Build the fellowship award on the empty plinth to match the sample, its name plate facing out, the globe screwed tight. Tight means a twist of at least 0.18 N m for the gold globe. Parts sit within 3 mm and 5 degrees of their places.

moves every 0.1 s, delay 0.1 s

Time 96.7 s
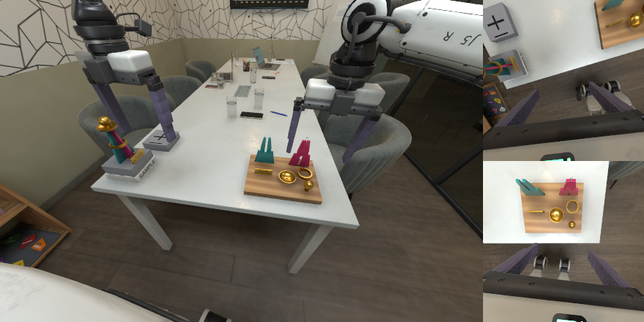C541 R546565337500600500595500470128e588510276 L438553342500600500595500470128e388490286 E518542

hold
R500498500 L500498500
R500492500e500492500 L500492500e500492500
R500484500e500483500 L500484500e500483500
R500477500e500478500 L500477500e500478500
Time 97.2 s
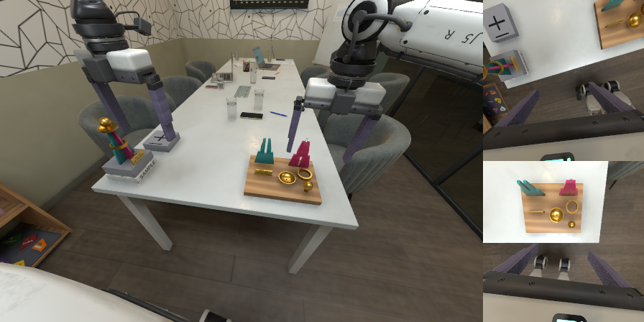C542 R546565337500600500595500470128e588511276 L438552342500600500595500470128e388491286 E518542

R500473500e499477500 L500474500e501477500
R500475500e499477500 L500475500e501478500
R500480500e500479500 L500479500e500479500
R500480500e500479500 L500480500e500479500
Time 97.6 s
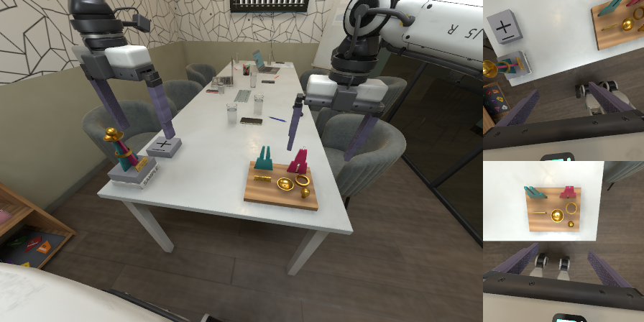C541 R546563337500600500595500470128e588510276 L438551342500600500595500470128e388491286 E518542

R500480500e500480500 L500480500e500479500
R500480500e500480500 L500480500e500480500
R500482500e500481500 L500482500e500481500
R500487500e501483500 L500487500e499483501
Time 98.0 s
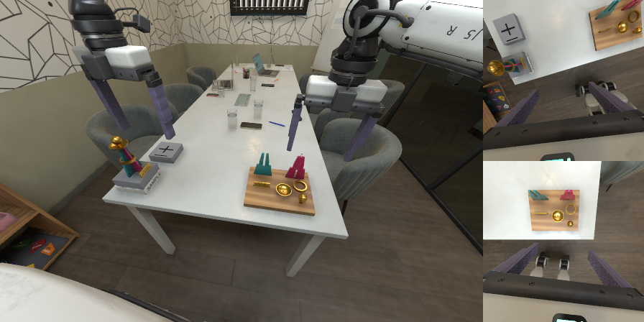C541 R546563337500600500595500470128e588510276 L438551342500600500595500470128e388491286 E518542

Le499490501
R500499500
hold
hold
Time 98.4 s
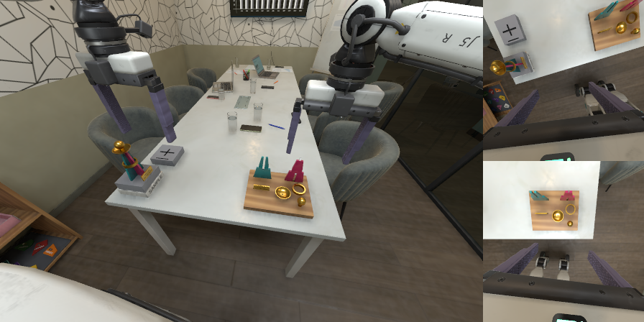C542 R546565337500600500595500470128e588510276 L438553342500600500595500470128e388490286 E518542

hold
B500500501
R500500500 B505500508
B512500520
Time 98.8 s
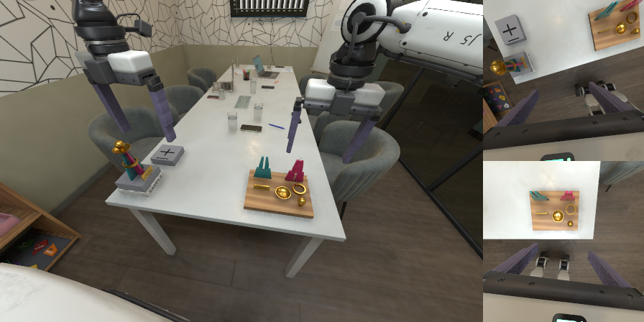C541 R546565337500600500595500470128e588510276 L438553342500600500595500470128e388490286 E518542

B521501535
R499501502 L499501501 B529501548
B535502558
B539502565
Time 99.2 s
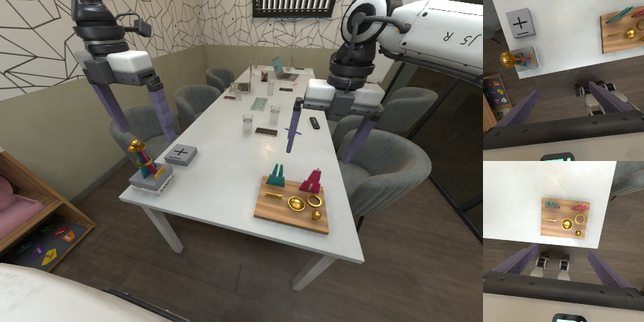C541 R546565337500600500595500470128e589510272 L438553342500600500595500470128e389490287 E518542

R499500501 L499500500 B542503569
B543503571
B541503569
B538502564
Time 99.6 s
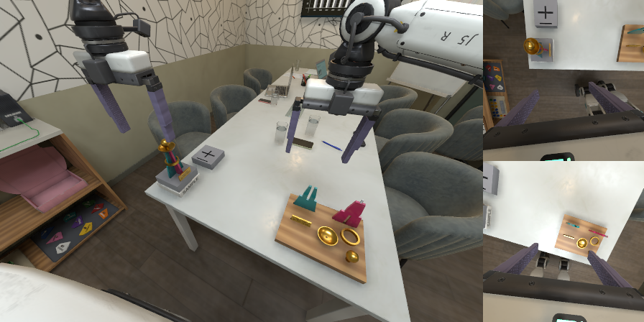C542 R545565337500600500595500470128e588510271 L437553342500600500595500470128e389490286 E518542

B533502556
B527501546
B519501533
R501499498 L501499499 B511500519
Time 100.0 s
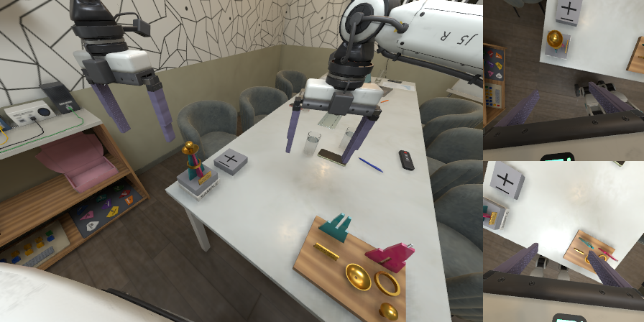C542 R546565337500600500595500470128e588510274 L437553342500600500595500470128e388490286 E518542

L501499499 B504500504
B500500491
R501500500 L501500500 B499500480
B500500469
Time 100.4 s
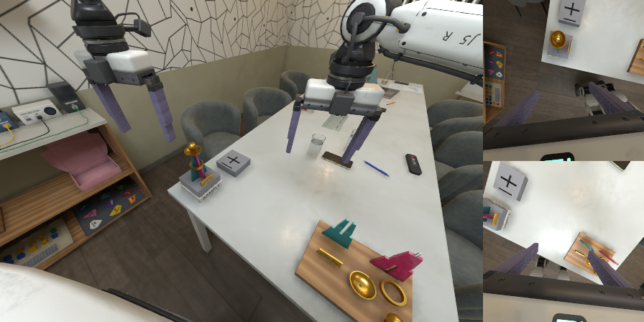C541 R546565337500600500595500470128e588510277 L438553342500600500595500470128e387490285 E518542

R502501500 L501500501 B500500459
B500500450
L502499500 B500500442
R500499499 B501500434
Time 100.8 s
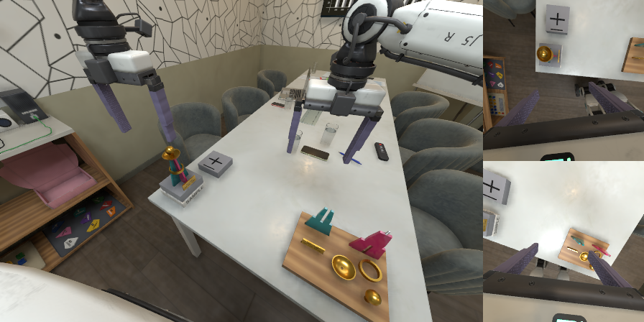C542 R546565337500600500595500470128e587510278 L438553343500600500595500470128e387490284 E518542

B501500429
R501500500 B500500426
B500500424
B500500423
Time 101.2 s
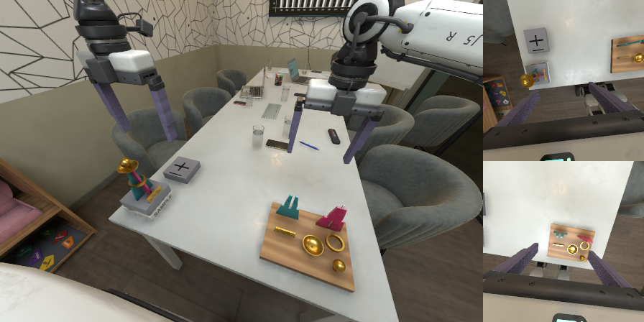C542 R546565337500600500595500470128e589510276 L438553343500600500595500470128e389490287 E518542

B500500425
B500500429
B500500434
B500500440
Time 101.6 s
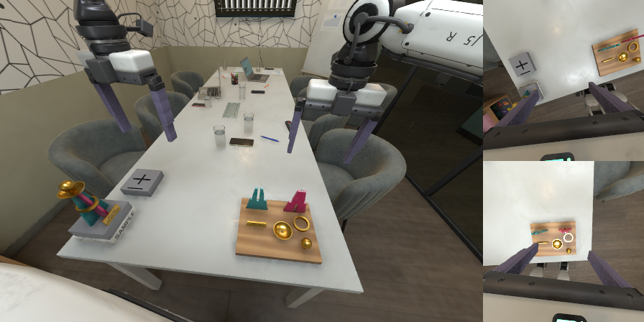C542 R546565337500600500595500470128e587510278 L438553343500600500595500470128e387490284 E518542

B500500448
R499500500 B500500457
L499500499 B500500467
B500500479
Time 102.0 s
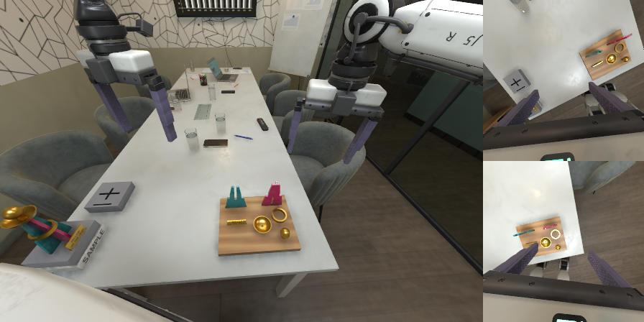C542 R546565337500600500595500470128e588510277 L438553343500600500595500470128e388490285 E518542

R499500501 B500500490
R498500501 L498501500
hold
hold
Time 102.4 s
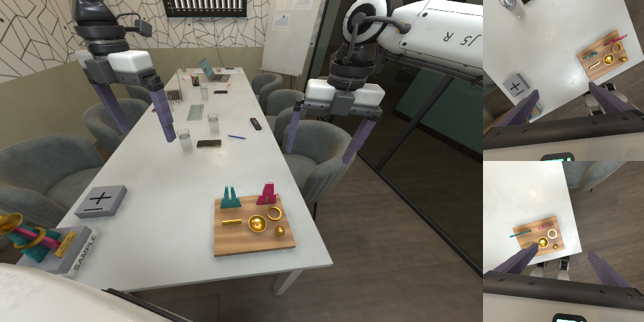C542 R546565337500600500595500470128e588510276 L438553342500600500595500470128e388490286 E518542

hold
hold
E512502
E538506
E570512
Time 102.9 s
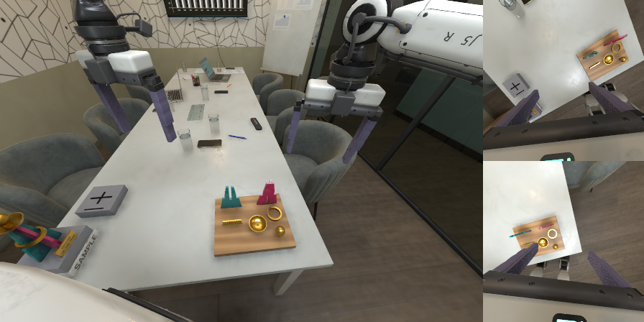C542 R547565337500600500595500469128e589510275 L439553343500600500595500469128e388490287 E518542

E594516
E599516
E583513
E551508
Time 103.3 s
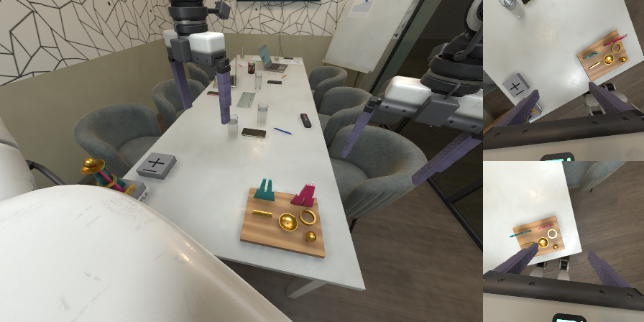C545 R579564314500600500579500438128e597509242 L479552357500600500579500439128e413489322 E538545

hold
hold
hold
hold
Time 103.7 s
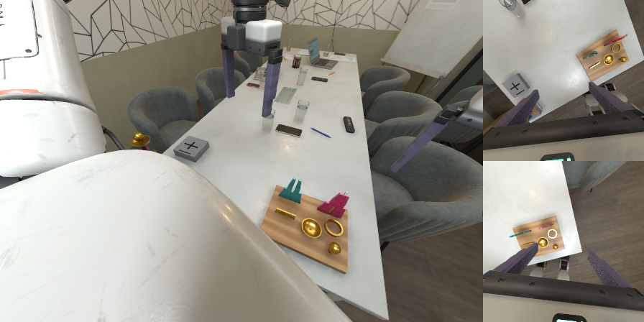C547 R591564299500600500567500426128e597508225 L501551359500600500567500426128e429489336 E548547

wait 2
R504500493 L500504498500502498500
R510500483 L499510496499504496500
R517500470 L498517493499507493500
R524500460 L498523490499510490500
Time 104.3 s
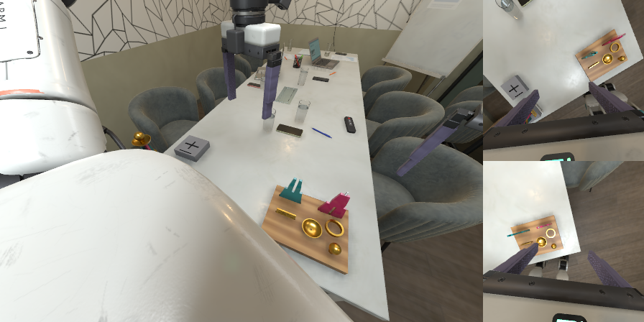C547 R594564295500600500567500425128e599508221 L501554358503600499565498424128e427491336 E548547

R527500455 L498527488500512488500
R527500453 L498528488500513488500
R527500453 L498528488500513488500
R528500453e506502455 L498527488501512488500
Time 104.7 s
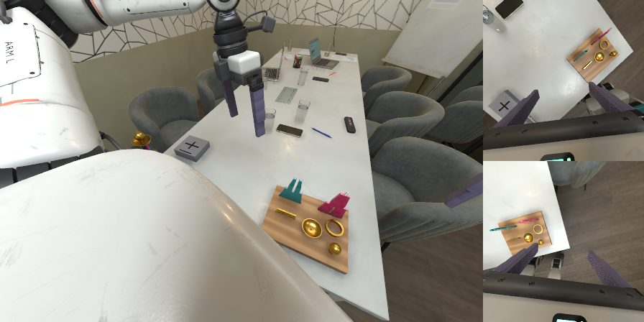C547 R605564276500600501567500426128e606511202 L500565353520598497549488414128e414507339 E548547

R528500453e503502457 L498527488502512487500
R527499453 L498528488502512488500
R528500453 L501531488502512489500
R528500455 L505534489502513491500
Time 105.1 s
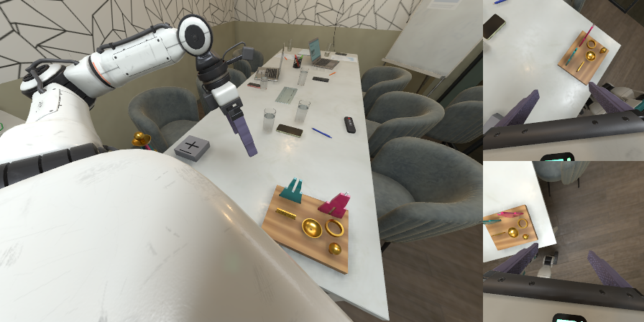C547 R617564256500600501567501425128e608513182 L499577348538592494528482406128e404538337 E548547

R522500463 L509537491502514494500e496531488
R516500473 L513539492501515496500e498508496
R510500484 L516540494501516497500e504493505
R505500493 L517540496502516498500e509496509
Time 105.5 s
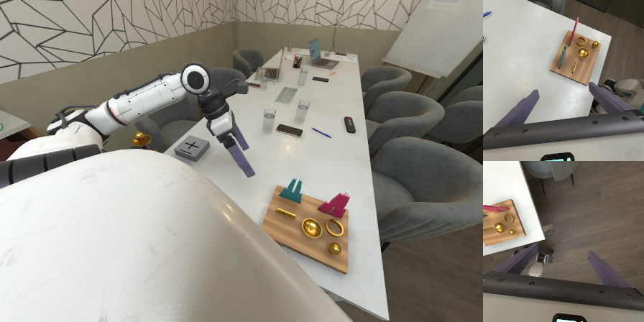C546 R627564239500600501567501426128e607516169 L503593343546588487505483402128e403555333 E548547

L516537496502514498500e513510507
L515532496501512498500
L511522498500508498500
L506512499500504499500
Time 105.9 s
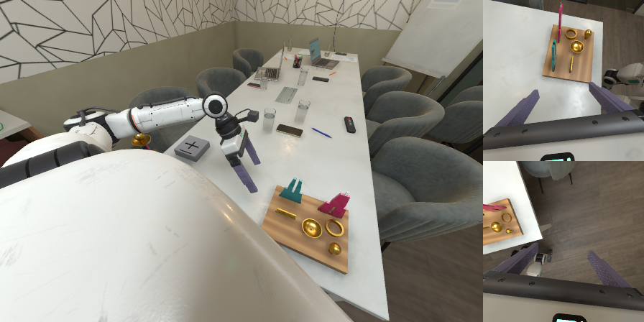C547 R628564237500600500567500425128e607516168 L510610341544587479482485403128e408558336 E548547

L502505499501502500500
hold
hold
hold
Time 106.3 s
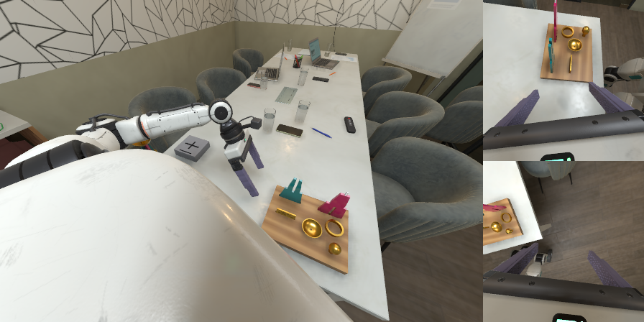C547 R628564237500600500567500425128e607516168 L512613341544587477478486404128e410562336 E548547

hold
hold
L500500501
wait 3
L502493499500500501460
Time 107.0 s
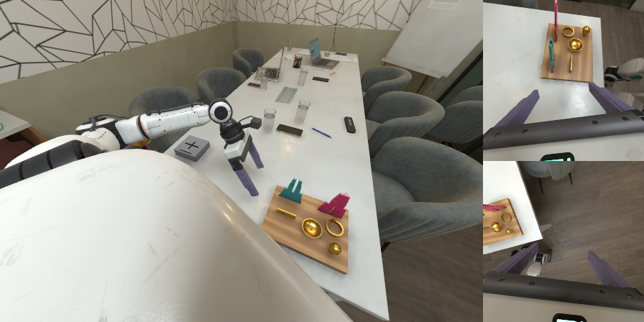C547 R628564237500600500567500425128e607516168 L512613341544587477478486403128e410562336 E548547

L505486496502501502460
L513487489505503506460e528515510
L522489482507506510500e550526515
L527492480509507512460e565524517
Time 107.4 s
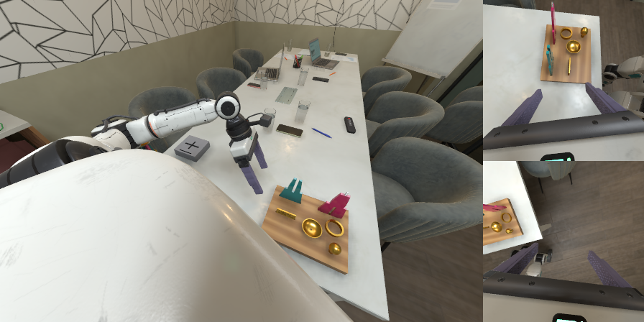C547 R628564237500600500567500425128e607516168 L516608338537591480476489404101e416564338 E548547

L528494479510507513460e570516515
L528494479510507513460e571502513
L527495479509508514479e569489512
L527498479508508514500e565483508
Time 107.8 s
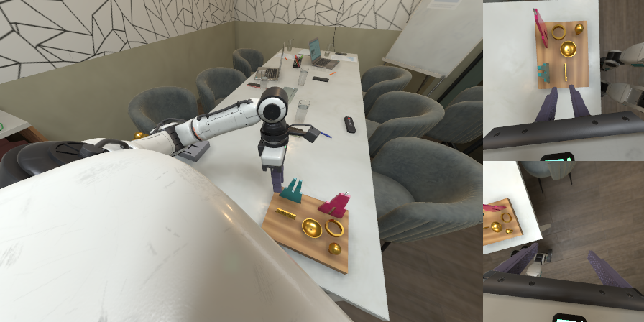C547 R628564237500600500567500425128e607516168 L528606328516598491466497406029e446571345 E548547

L525504481507507512500e556481503
L516519488505505508500e531483502
L507535495502502503500e506487504
R499500500 L502541499e494495503
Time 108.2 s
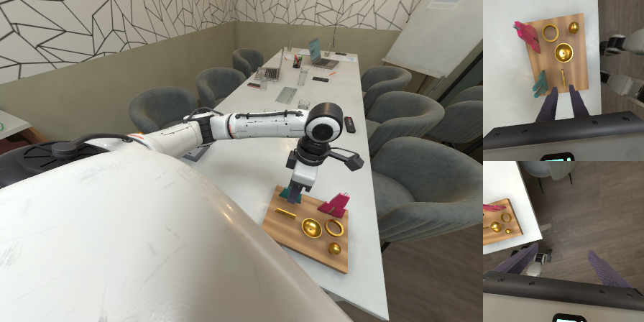C546 R628564237500600500567500425128e607516168 L537611322499600500458500409029e469563347 E548547

L500539500500500499500e492505500
L499532499
L499525500
L500516500
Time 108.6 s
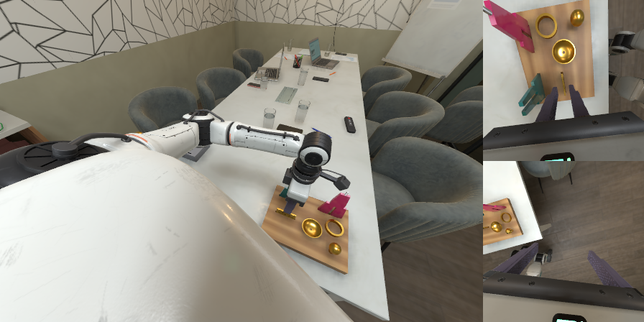C547 R628564237500600500567500425128e607517168 L537627322500600500458500409029e467564347 E548547

L500507500
hold
L500500500
hold
hold
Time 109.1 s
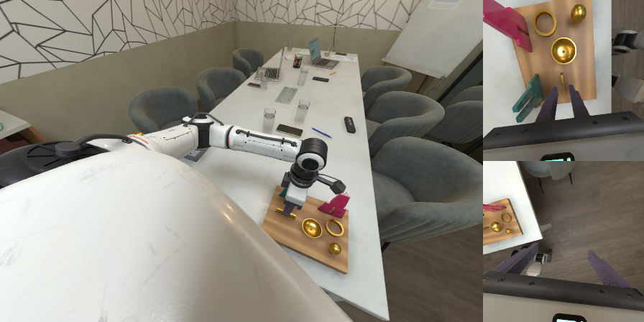C547 R628564237500600500567500425128e607516168 L537630322500600500458500409029e467566347 E548547

hold
L501506499
L501513499499500500500
L501517500
L500518500
L500513499
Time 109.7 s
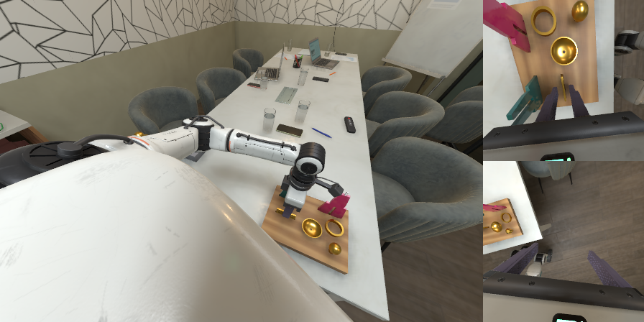C547 R628564237500600500567500425128e607516168 L538635322500600499458499409029e466567346 E548547

L500506500
hold
hold
L500500500500500500471
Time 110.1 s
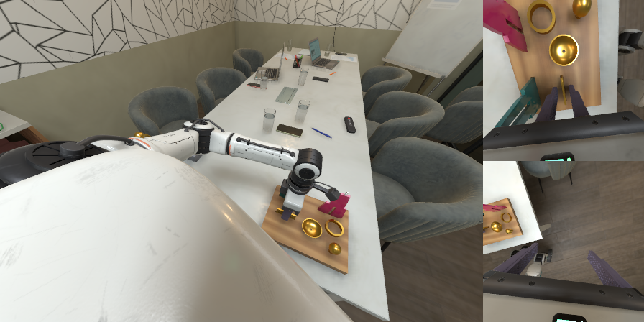C547 R628564237500600500567500425128e607516168 L538638321500600499458500409029e466569345 E548547

hold
hold
hold
hold
hold
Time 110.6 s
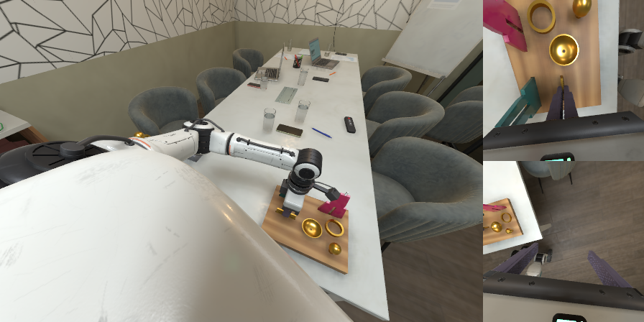C547 R628564237500600500567500425128e607516168 L538638321500600499458499409004e466569345 E548547

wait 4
L500500499
hold
hold
hold
L500492500
L499483501
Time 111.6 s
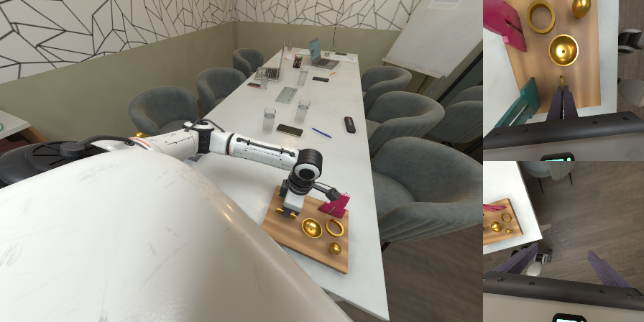C547 R628564237500600500567500425128e607516168 L538638321500600500458500409004e466569345 E548547

L493477505
L485475512
L472481521
L462489528
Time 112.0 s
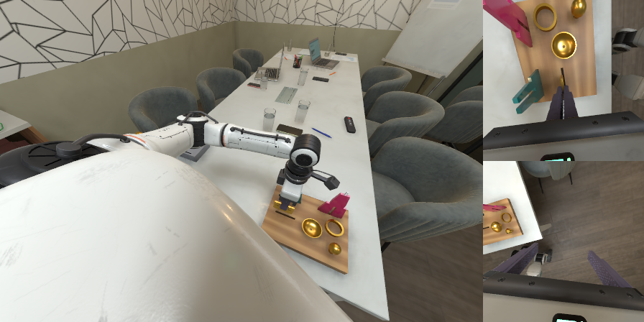C547 R628564237500600500567500425128e607516168 L533628325501600500458500409004e463565347 E548547

L458494531
L457495531
L457495531
L457495531
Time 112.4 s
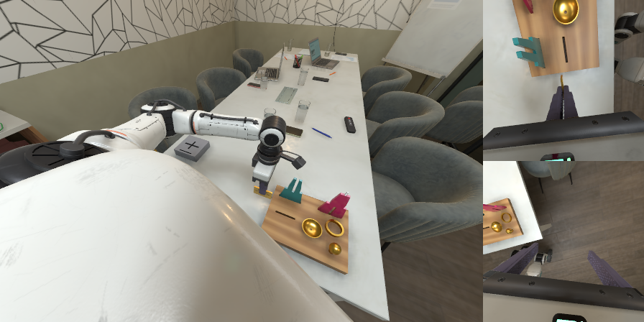C547 R628564237500600500567500425128e607516168 L514625338501600499458500409004e442558350 E548547

L457495532
L456495532
L456495532
L457495531
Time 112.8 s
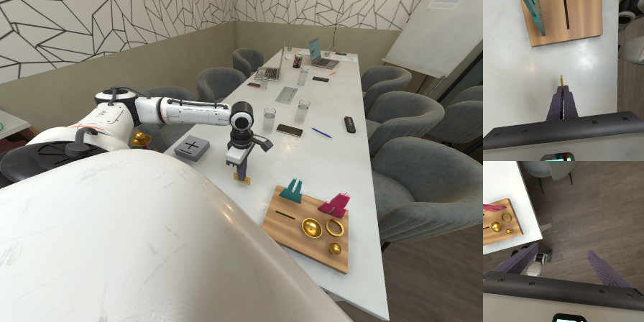C547 R628564237500600500567500425128e607516168 L495623352500600499458499409004e422549347 E548547

L457495531
L457495532
L457495532
L457495532
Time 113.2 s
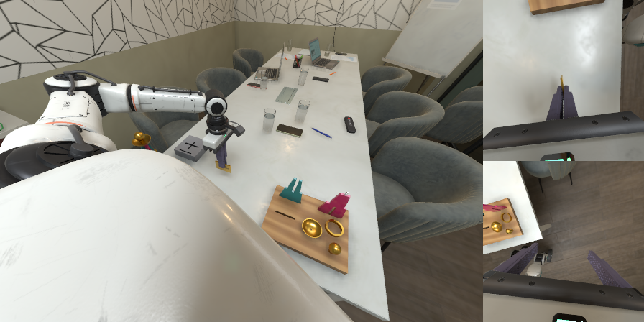C547 R628564237500600500567500425128e607516168 L476621366500600499458499409004e408538340 E548547

L457495531
L457495531501500501500
L457495532
L457496531
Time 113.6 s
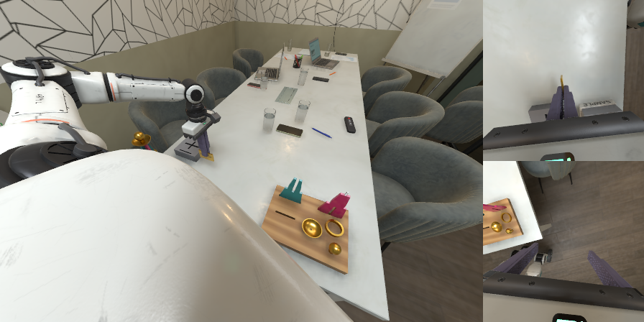C547 R628564237500600500567500425128e607516168 L456618380500600500458500409004e401531335 E548547

L457500531
L457504532
L458509531
L461514529
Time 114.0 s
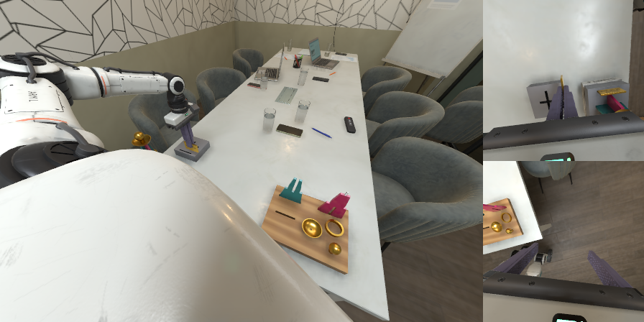C547 R628564237500600500567500425128e607516168 L437619394500600500458500409004e400529333 E548547

L472518521
L485519511
L494513505
L498507501
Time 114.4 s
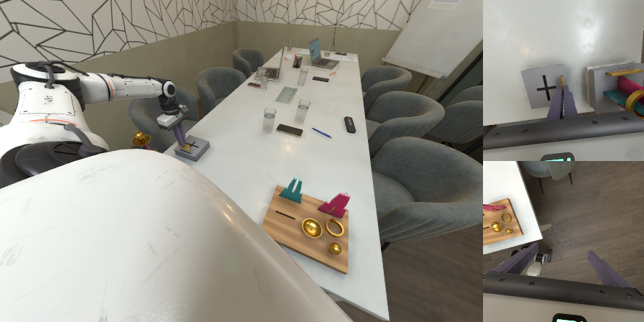C547 R628564237500600500567500425128e607516168 L427627402500600500458500409004e402532336 E548547

L500503500
L501502500
hold
L500501500
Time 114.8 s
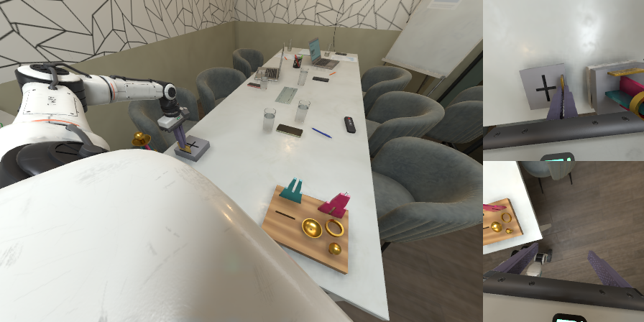C547 R628564237500600500567500425128e607516168 L427628402499600500458500409004e403533336 E548547

L500501499500500499500
hold
hold
hold
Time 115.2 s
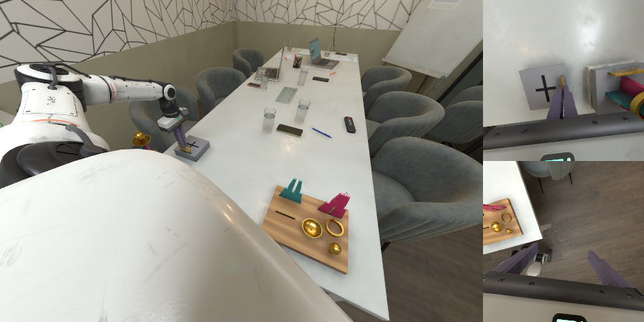C547 R628564237500600500567500425128e607516168 L427628402500600500458500409004e403533336 E548547

hold
L499501500
L499503500
L500504500
L500505500
L500506500
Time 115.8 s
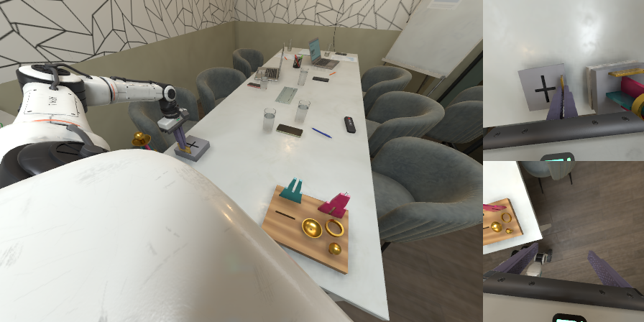C547 R628564237500600500567500425128e607516168 L426630402500600500458500409004e403533336 E548547

L500506500
L500506500
L500505500
L500505500
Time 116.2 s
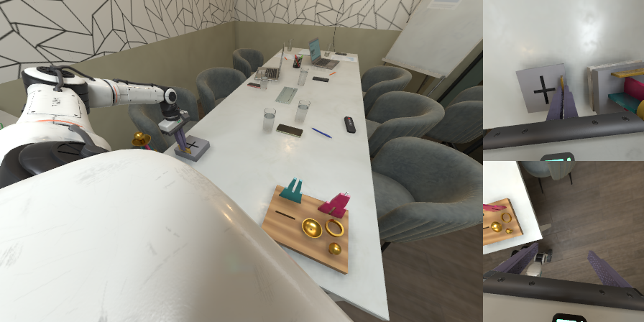C547 R628564237500600500567500425128e607516168 L426632402500600500458500409004e404534337 E548547

L500504500
hold
hold
L500502500499500500510
hold
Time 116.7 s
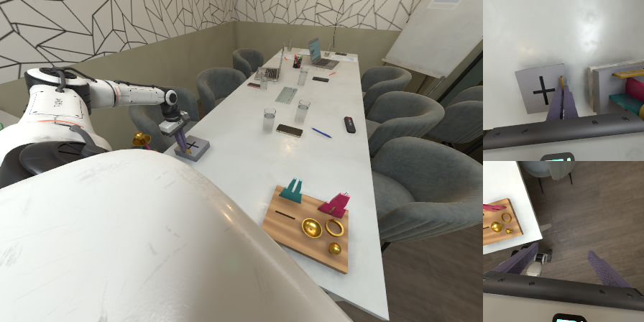C546 R628564237500600500567500425128e607517168 L426633402500600500458500409004e404535337 E548547

hold
hold
hold
hold
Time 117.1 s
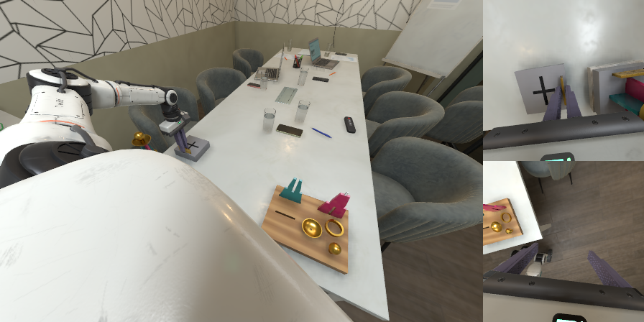C547 R628564237500600500567500425128e607516168 L426634402500600499458500409014e404535337 E548547

L500495500500500500510
L500488500
L505481497
L513477493
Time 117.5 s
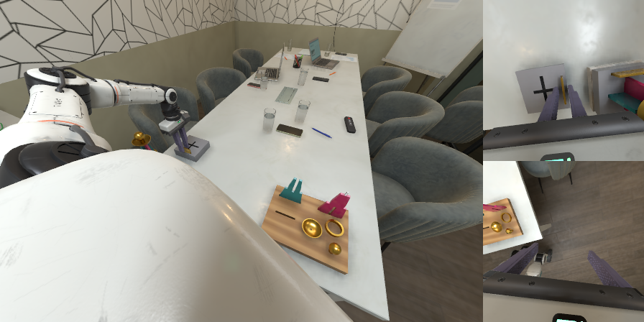C547 R628564237500600500567500425128e607516168 L426631402500600499458499409024e404535337 E548547

L525478487
L536484481
L543490477500500500500
L544492476
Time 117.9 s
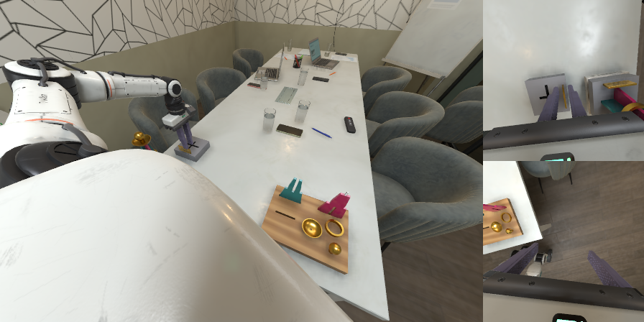C547 R628564237500600500567500425128e607516168 L437623397500600500458500409024e401531335 E548547

L545492476500500500512
L545492476
L545492476
L545492476
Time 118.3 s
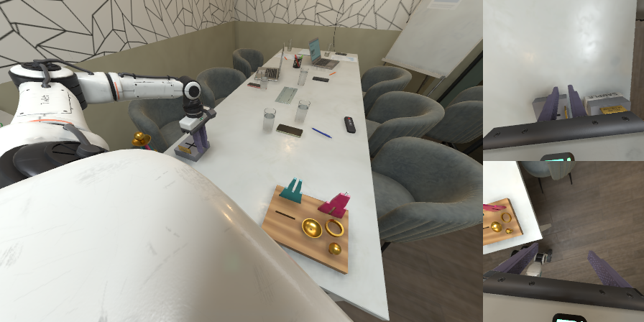C547 R628564237500600500567500425128e607516168 L457619386499600501458500409034e403533336 E548547

L545492475
L545492476e519513513
L545492476e522512514
L545492476
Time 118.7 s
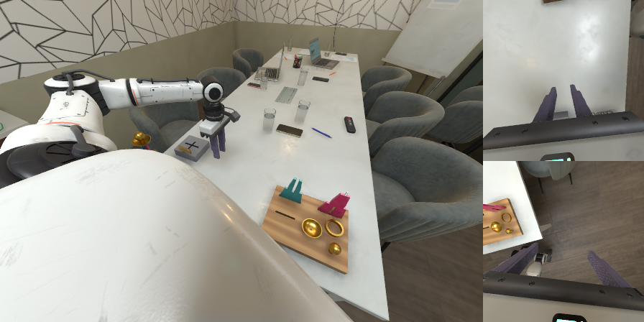C547 R628564237500600500567500425128e607517168 L477616375500600500458500409036e410539341 E548547

L544492476
L544492476
L545492476
L545492476
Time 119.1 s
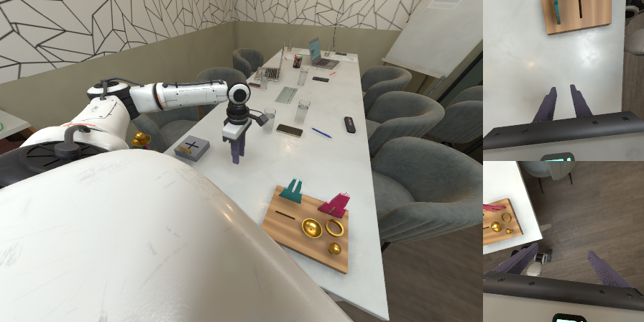C547 R628564237500600500567500425128e607516168 L496611365500600500458500409036e423545348 E548547

L545492476
L545492476
L545492476e545505505
L545492476
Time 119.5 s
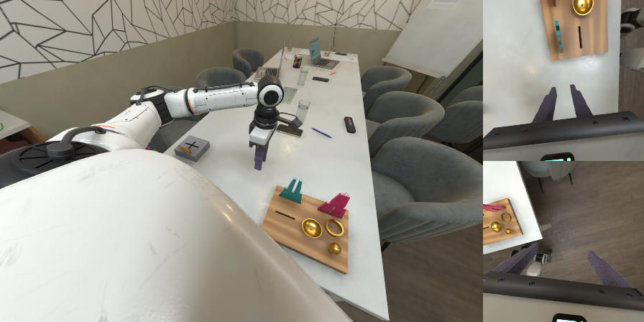C547 R628564237500600500567500425128e607516168 L517608354499600500458500409036e442551352 E548547

L544492476
L544493476
L538495479
L529498484
